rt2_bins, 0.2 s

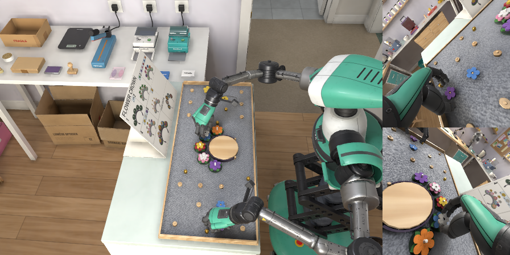R 594 -59 48, 1 0 -100, 58 81 1, 23, tips 15 27 125, 24 67 126, 6 64 125, -10 43 56, -22 42 51. L 514 361 35, 0 0 -100, -99 14 0, 51, tips 14 -13 124, 24 -80 125, 6 -80 126, -10 -40 66, -21 -39 59. Base. Camera 515 883 1190, 10 -64 -76, -99 -9 -5

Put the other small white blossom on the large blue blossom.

0 128 128 126 128 128 124 232 128 128 128 128 128 128 128 128 128 128 128 128 128 128 128 128 128 124 128 128 128 119 128 128 128 128 128 128 128 128 128 128 128 128 128 128 128 128 128 128
